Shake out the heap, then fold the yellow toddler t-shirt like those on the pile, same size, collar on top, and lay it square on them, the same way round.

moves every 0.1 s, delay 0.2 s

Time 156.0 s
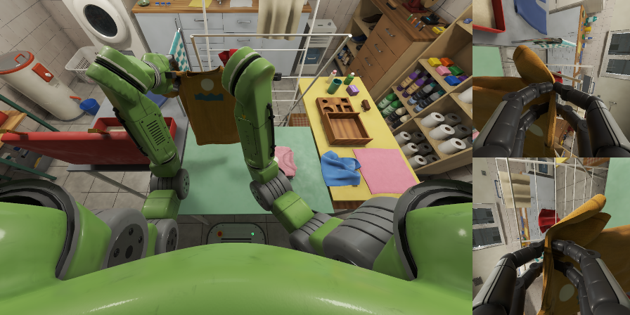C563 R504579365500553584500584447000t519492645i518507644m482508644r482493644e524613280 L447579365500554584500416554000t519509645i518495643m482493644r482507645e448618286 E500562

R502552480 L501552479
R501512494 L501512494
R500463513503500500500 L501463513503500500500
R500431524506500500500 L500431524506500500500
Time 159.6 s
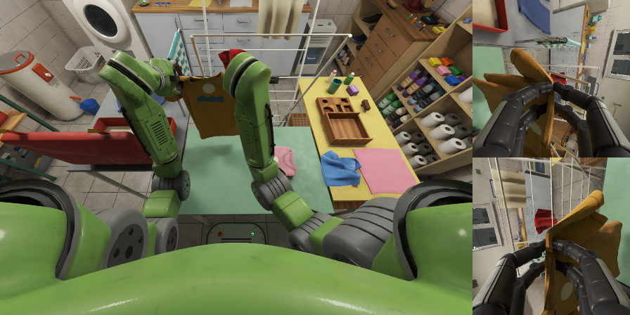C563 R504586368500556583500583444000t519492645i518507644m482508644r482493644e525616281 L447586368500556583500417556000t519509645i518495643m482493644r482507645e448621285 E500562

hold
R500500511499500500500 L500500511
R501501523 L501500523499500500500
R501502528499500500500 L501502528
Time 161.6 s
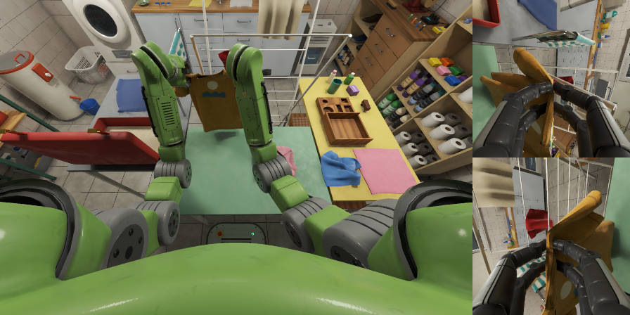C563 R504601391500564577500577436000t519492645i518507644m482508644r482493644e526615292 L447601392500564577500423564000t519509645i518494643m482493644r482507645e449620294 E500562

R501517491496500500500 L501517491497501500500
R501517485497500500500 L501517485497501500500
R501517479497500500500 L500516480496500500500
R500517475496500500500 L500517476496500500500
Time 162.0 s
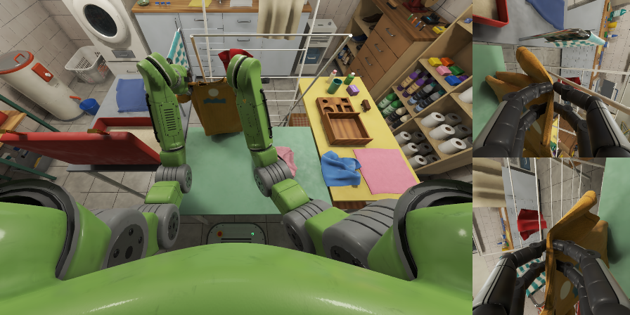C563 R504610389500568574500574432000t519492645i518507644m482508644r482493644e528619288 L447610389500568574500426568000t519509645i518494643m482493644r482507645e448625289 E500562

R500517474496500500500 L501518474497500500500
R500518474496500500500 L500518474497500501500
R500518475496500500500 L500518475496500501500
R501519477496500500500 L501519476495500500500
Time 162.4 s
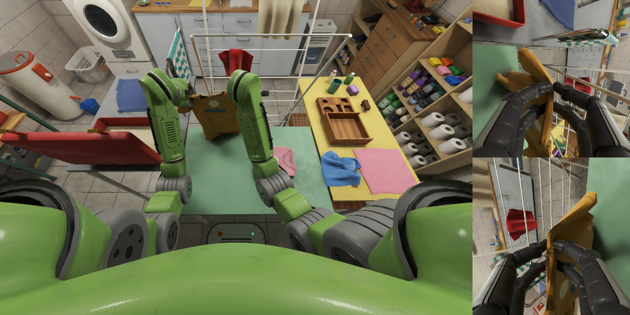C563 R504618379500571570500570429000t519492645i518507644m482508644r482493644e530624281 L447618379500571570500430571000t519509645i518494643m482493644r482507645e449630280 E500562

R501520477496500500500 L501519477495500500500
R501520477496500500500 L501520477496500500500
R500520476496500500500 L500520476496500500500
R500521475495500500500 L500521475496500500500
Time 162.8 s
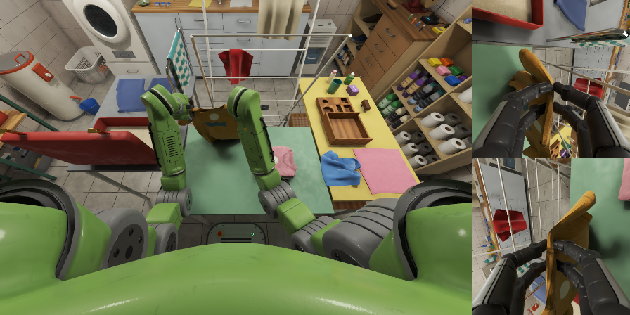C563 R504626370500575567500567425000t519492645i518507644m482508644r482493644e532628275 L447626370500575566500434575000t519509645i518494643m482493644r482507645e449633274 E500562

R500521475495500500500 L500521475496500500500
R501521475496500500500 L501522475495500500500
R501522474496500500500 L501521475495500500500
R500523474496500500500 L500522474496500500500
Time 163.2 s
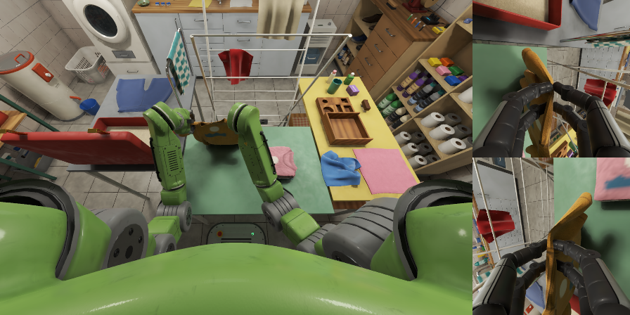C563 R504635360500579562500562421000t519492645i518507644m482508644r482493644e535632267 L447635360500578562500438578000t519509645i518494643m482493644r482507645e449637263 E500562

R501522475496500500500 L500522474496500500500
R501522474495500500500 L500522474496500500500
R500522474495500500500 L501521475496500500500
R500522474496501500500 L501522475495500500500
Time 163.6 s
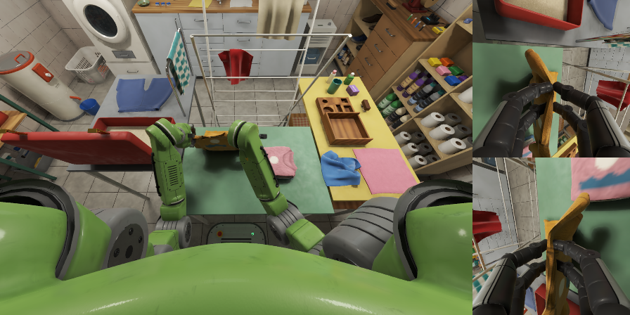C563 R504645349500582558500558418000t519492645i518507644m482508644r482493644e539635258 L447645349500582557500443582000t519509645i518494643m482493644r482507645e449640251 E500562

R500522475496500500500 L500521475495500500500
R501521476496500500500 L500521475496500500500
R500520476495500500500 L500520476496500500500
R500520476495500500500 L500520476496500500500
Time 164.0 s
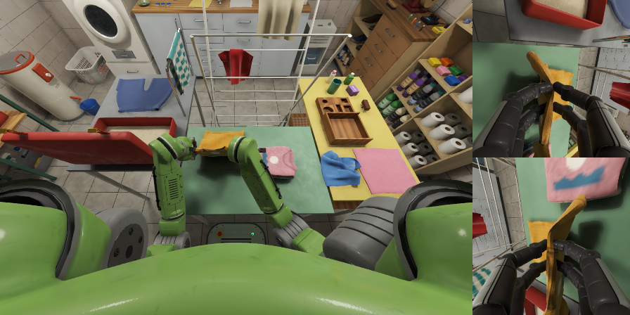C563 R504655338500585552500552415000t519492645i518507644m482508644r482493644e543638250 L447655338500586552500448586000t519509645i518494643m482493644r482507645e450641240 E500562

R500519477496500500500 L500519477496500500500
R501518478496500500500 L501519477496500500500
R501518478496500500500 L500517478496500500500
R500517479496500500500 L500517480496500500500
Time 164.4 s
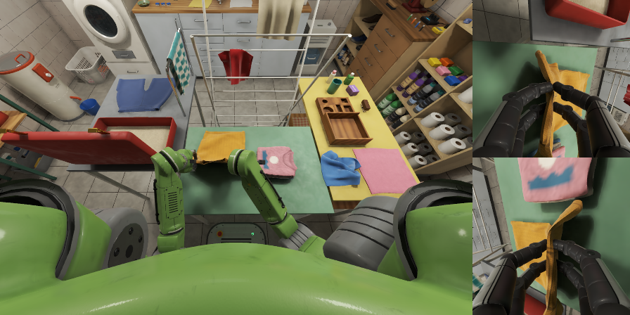C563 R504665327501589546500546411000t519492645i518507644m482508644r482493644e549639242 L447665327500589546500454589000t519509645i518494643m482493644r482507645e450640227 E500562

R500516481496500500500 L501516481496500500500
R500515482496500501500 L500515481496500501500
R500515482496500501500 L500514482496500500500
R500515482496500500500 L500514483496500500500
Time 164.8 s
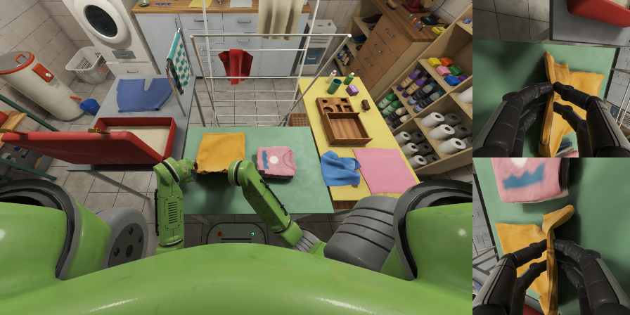C563 R504672319501591542500542409000t519492645i518507644m482508644r482493644e552640239 L447672319500591541500459591000t519509645i518494643m482493644r482507645e450639221 E500562

R500514483496499500500 L500514483497500500500
R501513483497499500500 L500514483497500500500
R501512484497500500500 L500513484497500500500
R500512486496500500500 L500512485497500500500
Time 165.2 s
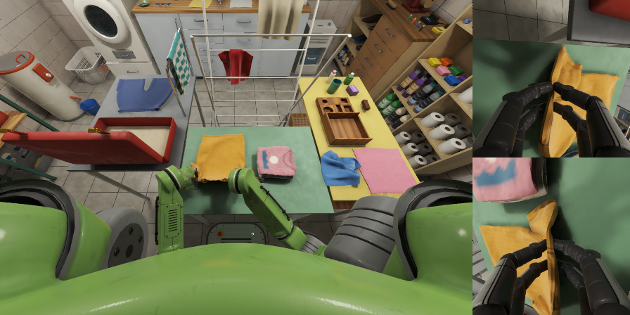C563 R504678311500593536500536407000t519492645i518507644m482508644r482493644e556640236 L447678312500593536500464593000t519509645i518494643m482493644r482507645e451638214 E500562

R500512487496500500500 L500511486497500500500
R500510488497500500500i500470481 L500510488496500500500
R500509489497500500500 L500509489496500500500
R500508490497500500500 L500508490
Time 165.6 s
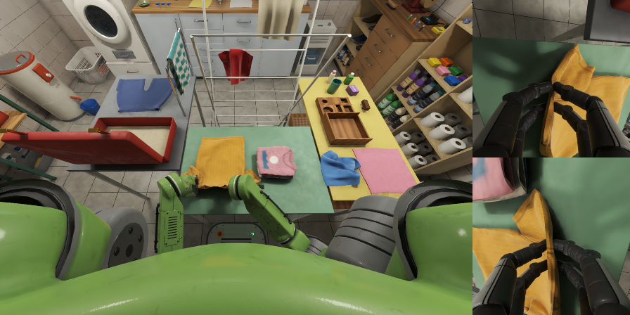C563 R504684305500595532500532405000t519492644i518507644m482508644r482493644e559640234 L447683305500595532500468595000t519509644i518494643m482493644r482507645e451636209 E500562

R501507491 L500507491498500500500
R501506492498500501500 L500506493
R500506493498500501500 L501506494498500500500
R500505495498500500500 L501505494
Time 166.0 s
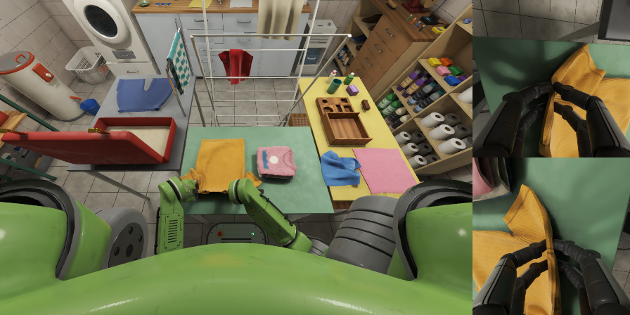C563 R504688300500596528500528404000t519492644i518507644m482508644r482493644e561640233 L447687300500596528500472596000t519509644i518494643m482493644r482507645e452635206 E500562

R500504496 L500504495499500500500
R500502497499500500500
hold
hold
